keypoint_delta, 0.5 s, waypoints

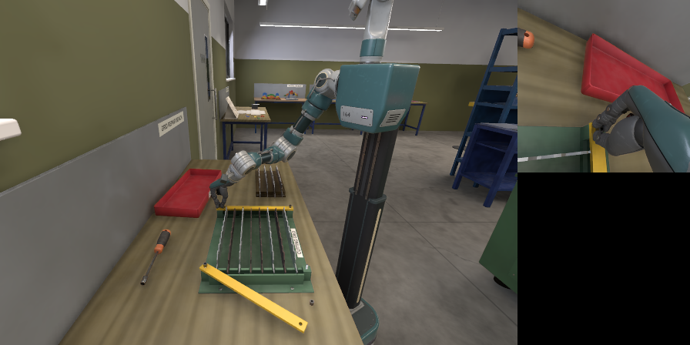R -150 493 855, 0 100 2, -90 -1 44, 3, tips 15 36 124, 24 52 126, 6 55 126, -10 40 66, -22 39 60. Base. Camera 553, 1 38 93, 100 -2 0

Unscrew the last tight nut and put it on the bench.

R501500501494500519504501480t502514495i498495497m500492497r500500494l502500495 B500500500
